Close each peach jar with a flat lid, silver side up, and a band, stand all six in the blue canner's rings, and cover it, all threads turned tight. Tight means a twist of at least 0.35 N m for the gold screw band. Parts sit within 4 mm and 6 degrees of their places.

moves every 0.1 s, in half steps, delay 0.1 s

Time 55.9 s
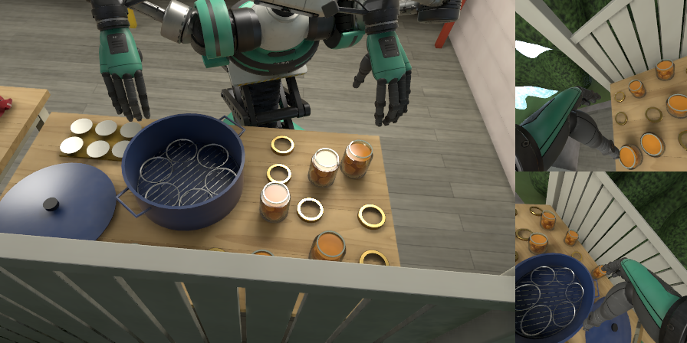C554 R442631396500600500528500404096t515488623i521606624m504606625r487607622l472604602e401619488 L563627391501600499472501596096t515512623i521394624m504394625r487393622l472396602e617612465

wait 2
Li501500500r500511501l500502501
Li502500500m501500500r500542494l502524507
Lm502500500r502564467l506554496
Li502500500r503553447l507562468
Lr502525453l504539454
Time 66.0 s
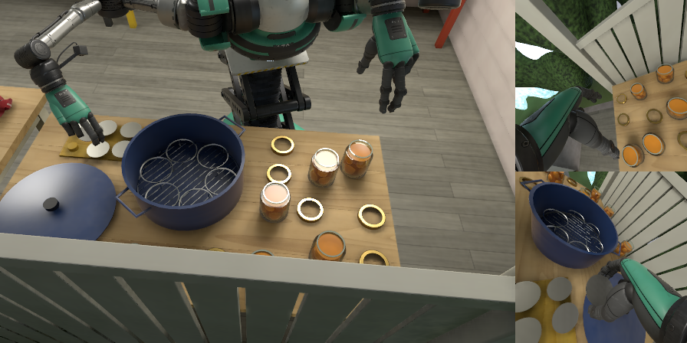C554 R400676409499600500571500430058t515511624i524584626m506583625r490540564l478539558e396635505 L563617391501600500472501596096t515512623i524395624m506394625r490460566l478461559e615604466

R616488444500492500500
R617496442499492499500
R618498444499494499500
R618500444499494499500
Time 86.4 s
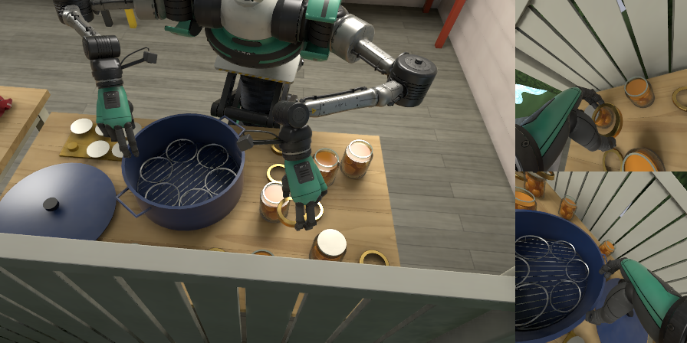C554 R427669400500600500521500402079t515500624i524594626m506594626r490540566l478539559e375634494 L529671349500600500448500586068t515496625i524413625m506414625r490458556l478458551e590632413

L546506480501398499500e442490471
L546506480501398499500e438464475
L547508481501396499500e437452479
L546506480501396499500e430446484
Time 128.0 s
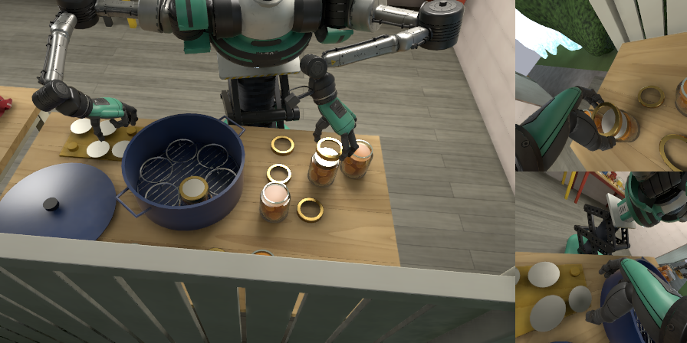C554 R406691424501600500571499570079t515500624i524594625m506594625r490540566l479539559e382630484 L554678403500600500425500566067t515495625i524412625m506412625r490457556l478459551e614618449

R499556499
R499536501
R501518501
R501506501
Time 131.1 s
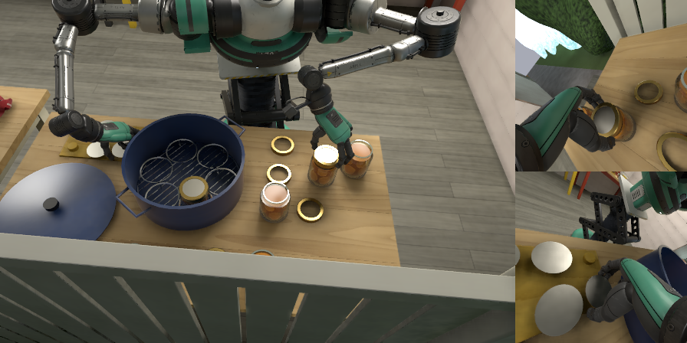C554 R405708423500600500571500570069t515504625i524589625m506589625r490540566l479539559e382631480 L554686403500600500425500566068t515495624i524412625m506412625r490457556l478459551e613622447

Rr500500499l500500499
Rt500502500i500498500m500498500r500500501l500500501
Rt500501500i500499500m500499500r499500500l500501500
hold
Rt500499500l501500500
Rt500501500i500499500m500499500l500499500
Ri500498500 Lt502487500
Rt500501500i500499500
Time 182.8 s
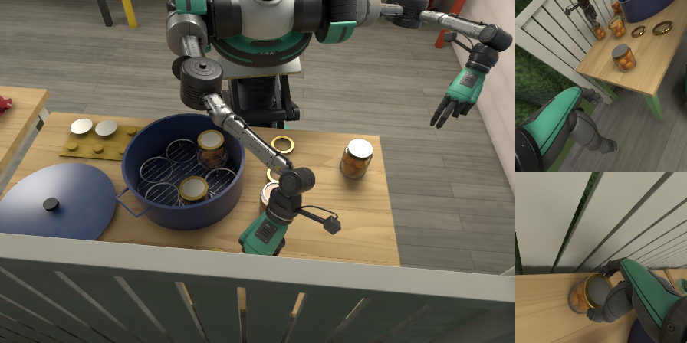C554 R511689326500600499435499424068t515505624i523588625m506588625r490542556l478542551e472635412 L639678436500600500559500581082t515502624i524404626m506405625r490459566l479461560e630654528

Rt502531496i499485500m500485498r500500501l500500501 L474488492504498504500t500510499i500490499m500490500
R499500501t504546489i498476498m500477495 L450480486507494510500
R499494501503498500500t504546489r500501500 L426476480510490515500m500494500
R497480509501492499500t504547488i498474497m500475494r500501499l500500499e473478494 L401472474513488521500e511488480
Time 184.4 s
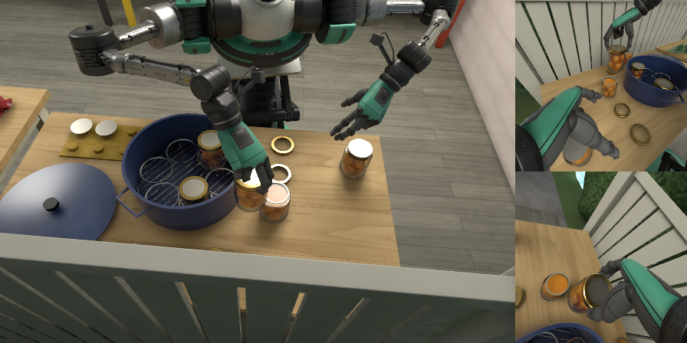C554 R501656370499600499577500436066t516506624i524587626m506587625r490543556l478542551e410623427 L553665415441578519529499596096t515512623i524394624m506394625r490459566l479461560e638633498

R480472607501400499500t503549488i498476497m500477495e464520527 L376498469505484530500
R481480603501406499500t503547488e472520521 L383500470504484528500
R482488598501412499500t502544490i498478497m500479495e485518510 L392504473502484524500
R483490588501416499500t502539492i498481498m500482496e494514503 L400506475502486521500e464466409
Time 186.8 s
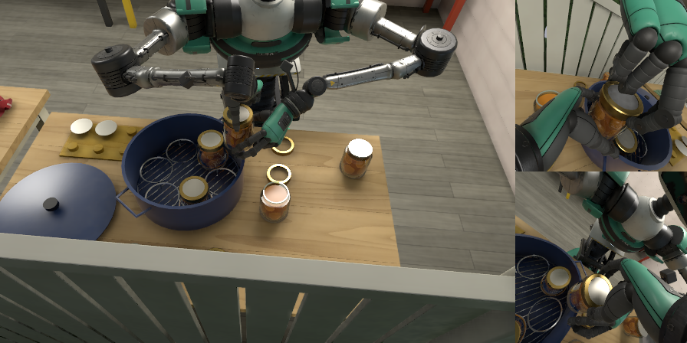C554 R494653407500600500504500600066t515506624i524587625m506587626r490543556l478542551e426630417 L495671406416553510512500599096t515512623i524394624m506394625r490459566l479461560e619638450

R500494503t502537493i498481498m500481496
Rt503539492i498480498
hold
R500492503
Rt502538493
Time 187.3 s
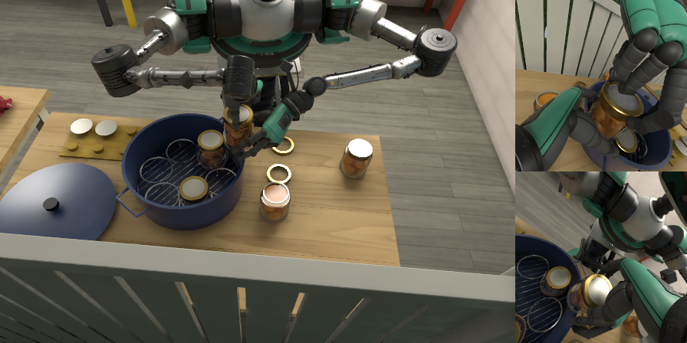C554 R494653407500600500504500600066t516506624i524587625m506587626r490543556l478542551e426630417 L495671406416553510512500599096t515512623i524394624m506394625r490459566l479461560e619638450

Rt502536494i498481499m500482497
R500494503500502500500t502533495i498483499m500483497 Lt500492501i500504501m500504500
R500494503500504500500t502532495m500484497 L503500503t500487501i500509501m500510500
R500494503500508500500t501531496i499484499 L504502504t500485501i500512501m500512500
R500492503500510500500 Lt500488500i500512500m500512500
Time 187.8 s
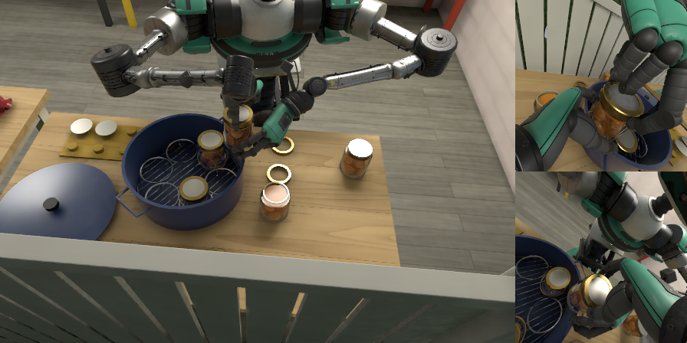C554 R494653407500600500507500600066t516506624i524588625m506587626r490543556l478542551e426630417 L495671406416553510512500599082t515500624i524403626m506403625r490459566l479461560e619638451

R499492501500510500500 Lt500501500i500511500m500512500
R499492501500508500500t502534495i498483499 Li500505500m500512500
R501494501500508500500t503538493i498480498m500481496 Lt500484500i499503500m500504500
R501494501500510500500t503540492i498479498m500480496 Lt501462496i499509500m500508499r500500498l500499498
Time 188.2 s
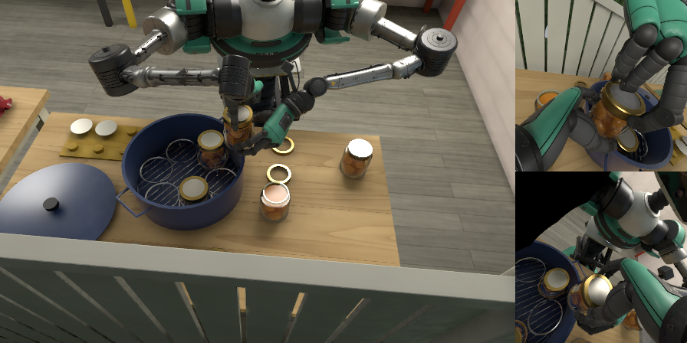C554 R494653407500600500513500599066t515506625i524587625m506587626r490543556l478542551e424630417 L495671406416553510512500599075t515501624i524411626m506411626r490459566l479461560e619638451

R500494500500510500500t503541492 L500498503t503447489i498518500m500516497r500500497l501500497
R499492501500510500500 Lt505449488i498523499m500522496
R500492503500514500500t504540492 Li498525498m499525495r500500497l501500497
R499494504500530500500e472496515 Li498526498r500500497
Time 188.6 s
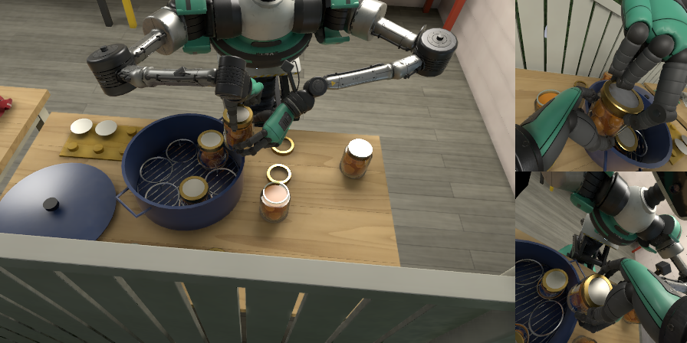C554 R494653407500600500521500598066t515506625i524587626m507587626r490543556l478542551e423630418 L495671406416553510512500599071t514494624i524408625m507408625r490459562l480461556e619638451

R497496503500550500500 Ll500500497
R496496502500576500500t504539492i498481498m499481496 Lr499500497l500500498
R496496502500594500500e424500552
R494496503500604500500t504538493m500482496 Lt506451488r500499497l500499498
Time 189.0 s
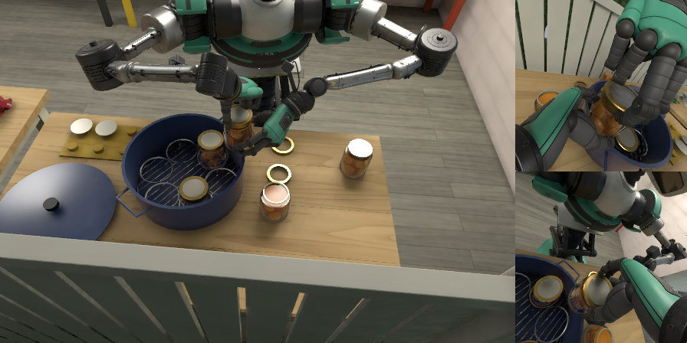C554 R493654407499600500565500576066t515506624i524587625m506587626r490543556l478542551e412630425 L495671406416553510512500599071t513495624i524409625m506408625r490460559l479461554e619638451

R496496504499606499500t504536494
R497496503499606499500t504534495i498482499m500483497e429496570
R497494503500606500500t504533495i498483499
R496496504500606500500t504532495m500484497 Lt507451488r499499499l500499499
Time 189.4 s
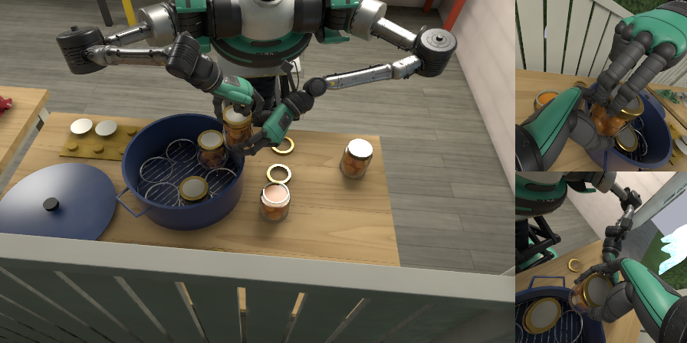C554 R493654407500600501599500513066t515507625i524588625m506588625r490543556l478542551e398630438 L495672406416553510512500599071t514495624i524409625m506408625r491459557l479460552e619639450

R496494504499606501500e466486551
R497494506499606501500i498482499m500483497
R499494507500606503500t504533495i498481499m500482497
R499498507500606503500t504534494i498480499m500481497
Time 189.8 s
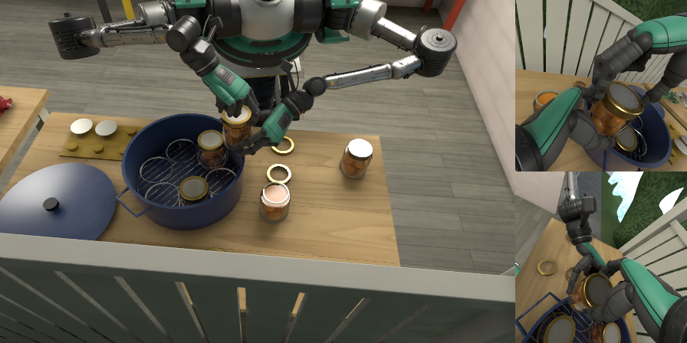C554 R493654408501600500582500443066t515507624i523588625m505588625r490543556l478542551e393627445 L495671407416553510512500599071t515495624i524409625m506409625r490458556l478459551e619639451

R500498506500606503500e530462468
R502496504500606503500
R503494506500606503500t503535493i498478498m501480496e566442436
R503496506501606501500
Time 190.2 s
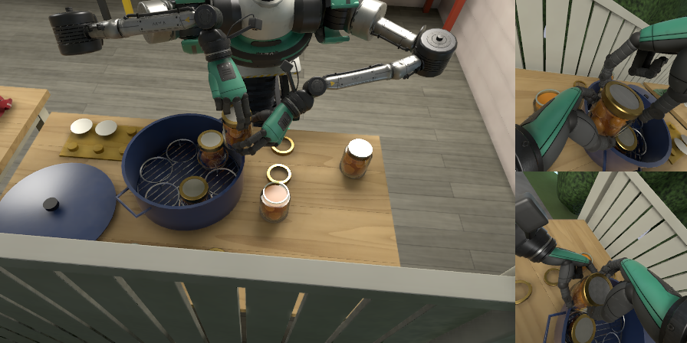C554 R493654408501600500522500402066t516508625i523589626m505589625r490543556l478542551e401619437 L495671407416553510512500599071t515496624i524410625m506410625r490458556l478459551e619639451

R503496506501606501500e596430442 Li499523499m499522496r500499499l500499500
R504496507503604503500t502534494e601406465
R506494505502598504500t502532494i498479498e597392490
R504492504502582504500t501531495m500481497e579420497
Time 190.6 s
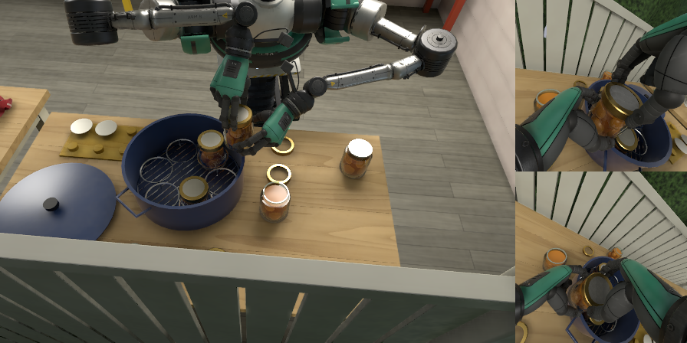C554 R493655408501600500452500412066t514508624i524589625m507589625r490543556l478542551e420602429 L495672407416553511512500599071t512496624i524410625m506410625r490457556l478458551e619639451

R503490506501558501500t504529496i498481499e555450502
R499494504503532500500t508528496i497483499m499482497e528478502 Lt511449488i498522499m499523496
R499492501t513526497i497484499
Rt513527497
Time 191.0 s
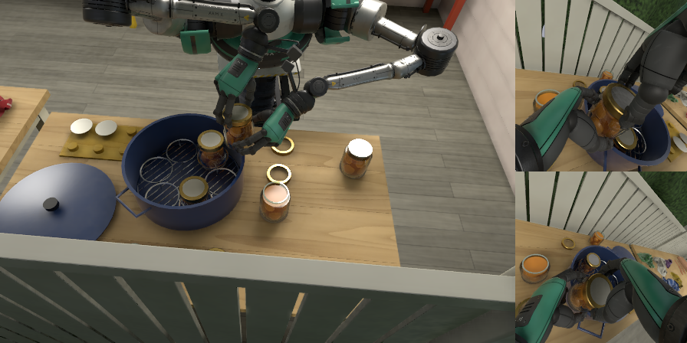C554 R493654408500600499431499427066t510507624i525588625m508589626r490543556l478542551e426596430 L495671407416553512514500599071t511496624i525411626m506409625r490457556l478458551e619638451

Rt513530496i496482499m498481497 Lt513449488i497522498
R502492504500508500500t512531496m498480497
R503494503501520499500t512532495i496481499e517490499
R501494501503526500500t513532495e523482502
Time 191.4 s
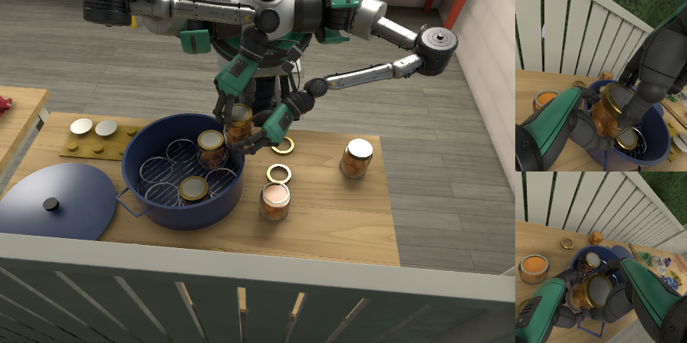C554 R494654409500600499429499430066t511508624i525588625m507590626r490543556l478542551e427596429 L495671407416553512514500599071t511497624i524411626m506410625r490457556l478458551e619638451

R501492501503520500500t514533494m498479496 Lt514449487
Ri496481499
R499494504500506500500 Lt516449487
hold
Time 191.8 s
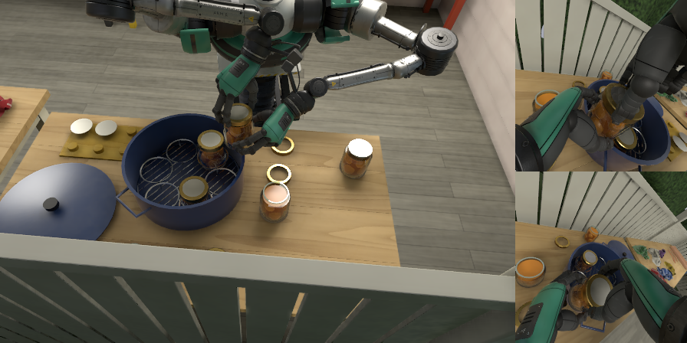C554 R494654409500600500424500435065t514508624i525587626m507590626r490543556l478542551e429594430 L495671407416553512514500599071t511496624i524411626m507409625r490457556l478458551e619638451

hold
Rt512531495 Lt512465496i498514500m498515498
Lt502492500i499503500m500504500
Lt500501500i500499500m500499500
Lt501501500i500498500m500499500
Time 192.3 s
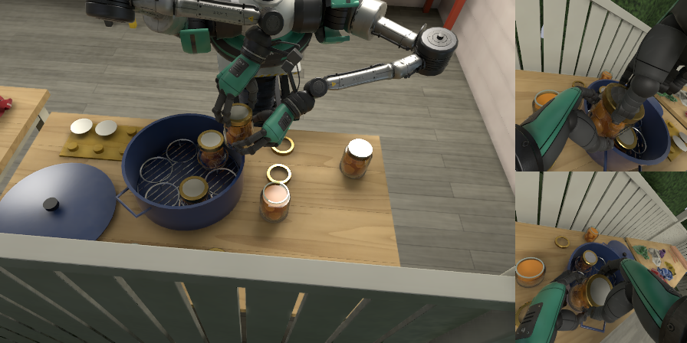C554 R494654409500600500424500435066t518508625i524588626m507589626r490543556l478542551e429594430 L495671407416553512514500599072t510497624i524410626m507410625r490457556l478458551e619638451

Lt502501500i500498500m500497500
Rt500532495m500482497 Lt502501500i500497500m500496500
Rt497532495 Lt504505500i500493500m500493500r500501502l500501501
Rt495532495m501483497 Lt506509500i499492500m500490500r500503503l500500503
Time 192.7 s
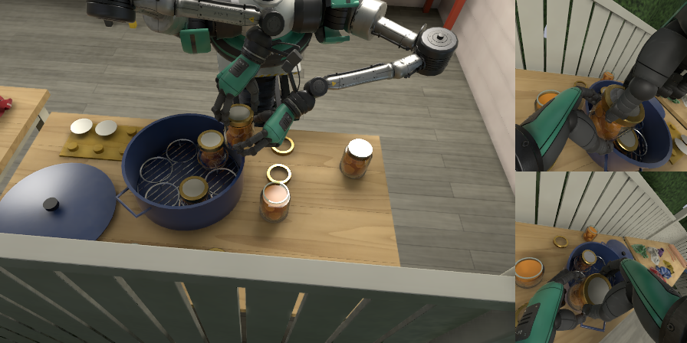C554 R494654409500600500423500436065t525507625i522588626m505587625r490543556l478542551e430594430 L496671406416553510512500599079t509501623i524407626m507406625r490457556l478458551e619638451

Lt507507500i499493500m500493500r500502506l500501504
Rt495534494 Lt506503501i499498500m500498500r500501504l501503504
Rt496537493i499480498m501481496 Lt501497501i500501500m500503500l501502505
Rt497539492i499479498m501480496 Lt499495501i500503500r500499504
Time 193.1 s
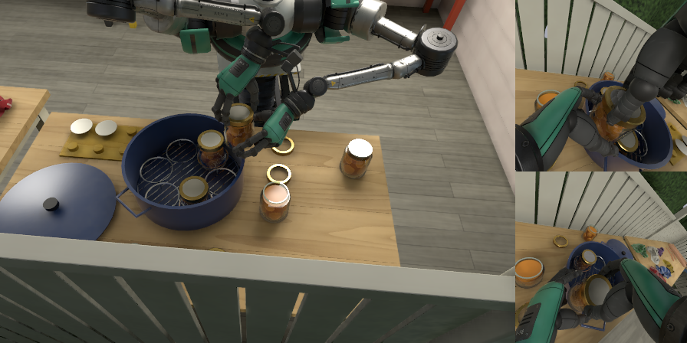C554 R494654409500600500423500437065t521507625i522587626m505587626r490543556l478542551e430594430 L496671406416553510512500599095t516509624i523400626m507399625r490460561l478461556e619638451

Rt498538492
Rt498537493i499480498m501480496 Lr500500502l500500502
R499492499500498500500 L504498501r500500502
R491490489500492500500t498535494i499481499m501481496 L511496500t500498500r500501501
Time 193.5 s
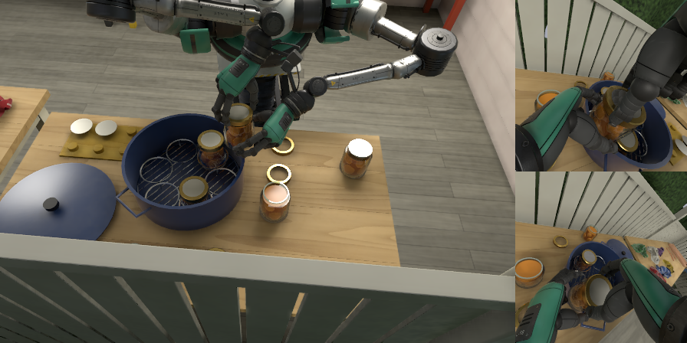C554 R494654409500600500423500437065t518507625i523587626m505588626r490543556l478542551e429594430 L495671406416553510512500599088t515505624i523402626m507402625r490459565l478461559e619638451

R481488474500482500500t499534494i499483499m501482496 L525494499t500499500
R464488450500466500500t499533495 L542492499499504499500
R448488432500452500500t500533494e416536528 L554492504498508493500
R430490423497442500500e398550544 L554496512497516486500
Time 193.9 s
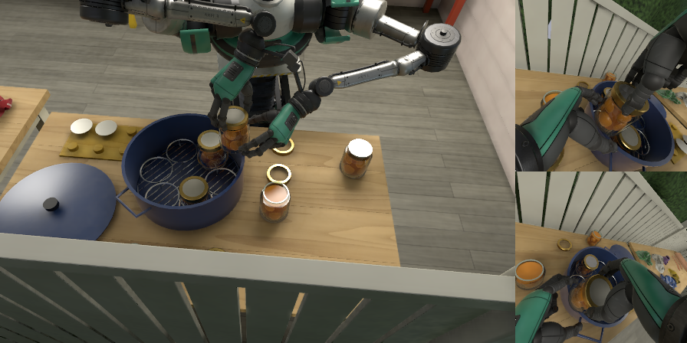C554 R489653401500600501435501424066t515507625i524586626m506588626r490543556l478542551e418599432 L502670406416554511513500599086t515504624i523402626m507402625r490460566l478461560e624633457

R418492426497438500500t502537493i498482498m500480496e390564556 L549498521497524480500
R420494445497444500500t502538493i498481498e403566560 L539500523495528479500e490390526
R428494468497452500500e420562559 L529502522492526479500e491426522
R436494481497458500500e433566557 L521508525491528478500e505488510
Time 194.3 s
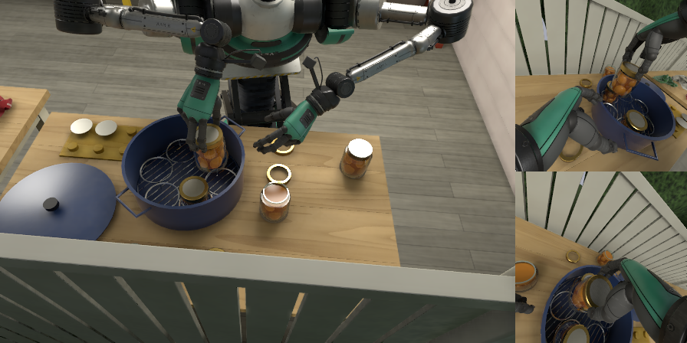C554 R473653388500600501470501405065t515507624i524586626m506588626r490543556l478542551e399612444 L511671410427564522529500596086t515504624i523402626m507402625r490460566l478461560e624615463

R430492490497456500500e436576566 L518508533489532476500e514530508
R408496507500444500500e432592593 L521518542486542471500e514538505
R391496532500432500500 L524526547480550465500e506524500
R387496556497426500500 L521534547475556465500e498510493
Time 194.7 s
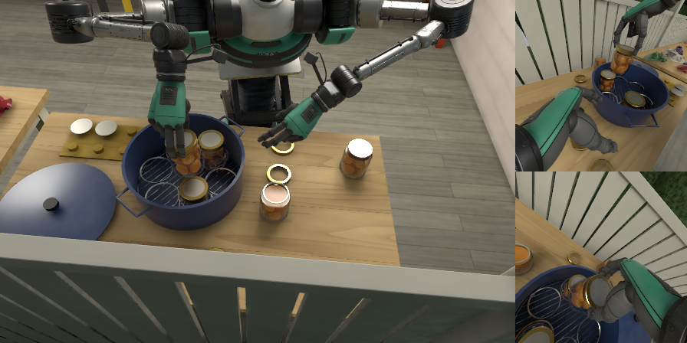C554 R457654387500600501505501400065t515507624i524586626m506588626r490543556l478542551e385630462 L517675417447578532551500586086t515504624i523402626m507402625r490460566l478461560e627620464

R399502570497430500500 L518544542471556467500
R423518568499442501500 L518554536468554470500
R445534553500456500500 L517560532465554473500
R469556534501472501500t503537493i498482498 L515562533464554477500
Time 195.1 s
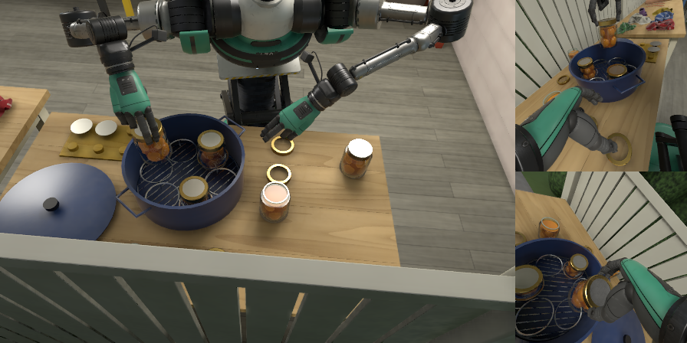C554 R438657399500600499548499412065t514507624i524586626m506588626r490543556l478542551e383648485 L522685425478594527580501560086t515504624i523402626m507402625r490460566l478461560e625622461

R485570519501486501500 L515560533464552480500e494504489
R497572509 L514554532466546484500
R502562504 L512546525471538490500
R501542501 L508532518480524495500
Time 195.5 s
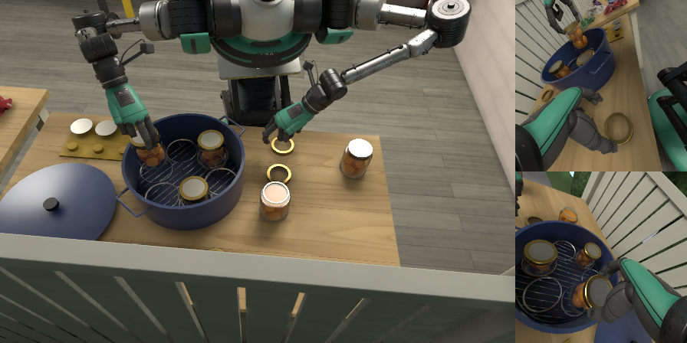C554 R435672402500600500556500417065t515507624i524586626m506588626r490543556l478542551e384652493 L525697430498600507596500528086t515504624i523402626m507402625r490460566l478461560e625624460

R501522501 L505520510489514498500
R501504501t503536494m500481496 L503508506
hold
hold
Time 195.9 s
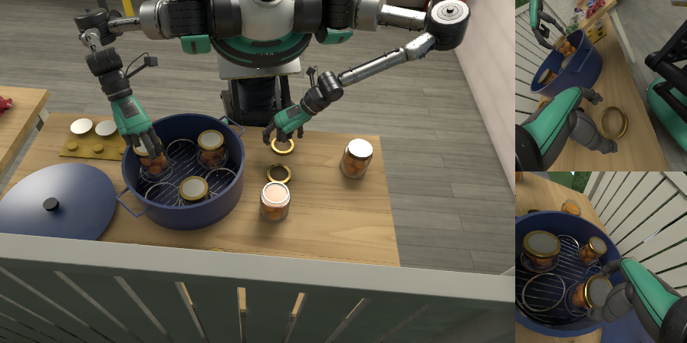C554 R435677403500600500556500417065t515506625i524586626m506588626r490543556l478542551e384652494 L526701432500600500598500519086t515504624i523402626m507402625r490460566l478461560e625625460

hold
hold
hold
hold
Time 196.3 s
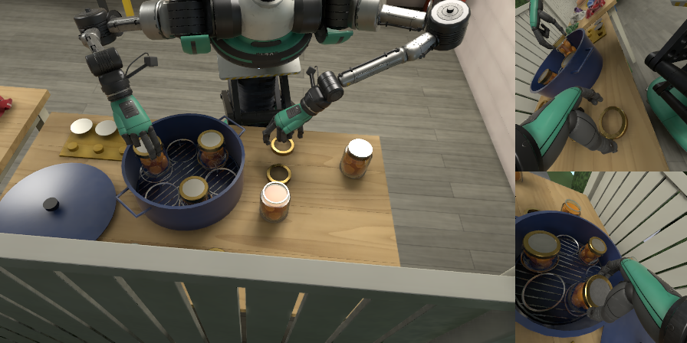C554 R435677403500600500556500417065t515506625i524586626m506588626r490543556l478542551e384652494 L526701432500600500598500520086t515504624i523402626m507402625r490460566l478461560e625625460

hold
hold
hold
hold
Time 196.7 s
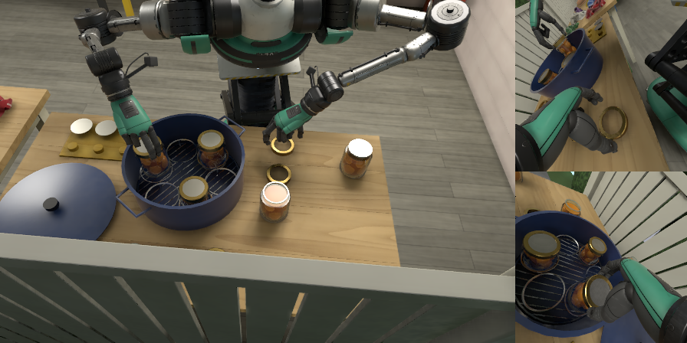C554 R435677403500600500556500417065t515506625i524586626m506588626r490543556l478542551e384652494 L526701432500600500598500520086t515504624i523402626m507402625r490460566l478461560e625625460

R503498500499500507500 L500508503
R506506500498500511500 L500516503
R507518501499498510500 L500528503
R504526501500500506500 L500532503
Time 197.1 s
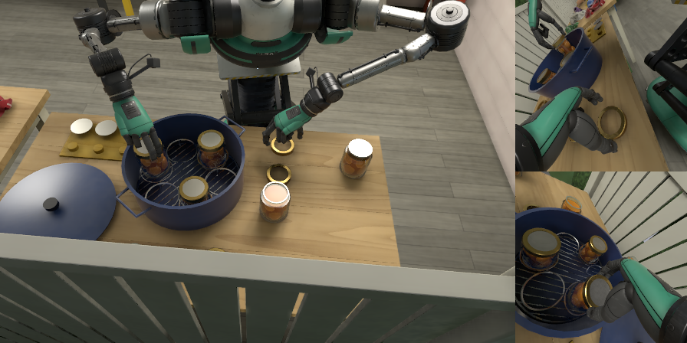C554 R435679402495600499556502417065t515506625i524586626m506588626r490543556l478542551e384651494 L526703432500600500598500520086t515504624i523402626m507402625r490460566l478461560e625626459

R503528503500500503500 L500530503
R501522501e502506507 L500522503
R501514501 L500512503
R500506500
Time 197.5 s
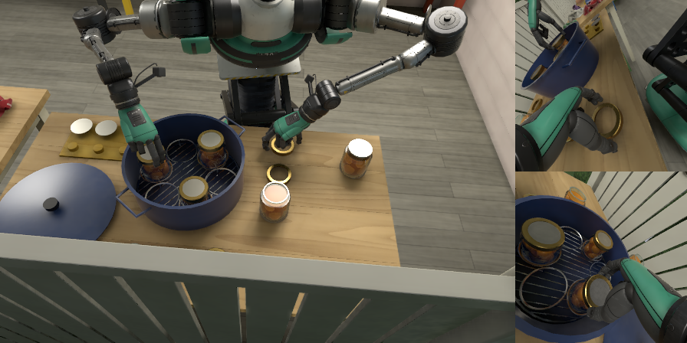C554 R436685402493600499556503417066t516506625i524586626m506588626r490543556l478542551e384651495 L526709432500600501598500520086t515504624i523402626m507402625r490460566l478461560e624628457

hold
hold
R500500503t502528496i498487499m500485497 Lt500498500i500501500m500503500
Rt501510500i499496500m500495500 Lt500492500i500507500m500508500
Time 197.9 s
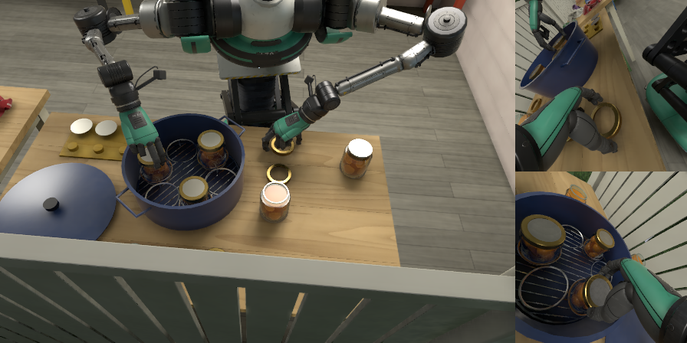C554 R436686402494600499556503417066t516506625i524586626m506588626r490543556l478542551e384651495 L526709432500600500598500520086t515503624i523403626m507402625r490460566l478461560e624628457

Rt500499500i500501500m500501500 Lt500488500i500511500m500512500
Rt500499500i500501500m500501500 Li500510500m500510500
R500500500t500499500i500502500m500502500 Lt500497500i500499500m500502500
Rt500499500i500502500m500502500 Lt500493500i500499500m500502499r500500498l501500498
